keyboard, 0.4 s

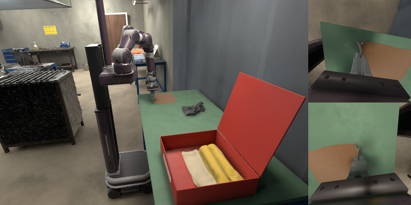R -36 581 1455, -1 100 0, -99 -1 -12, 3. L -58 581 1623, -1 100 0, 99 1 13, 3. Base. Camera 631, -2 40 92, 100 4 0

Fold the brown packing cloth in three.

R> d27 r9 w4 x1 L> d27 r8 w4 x2
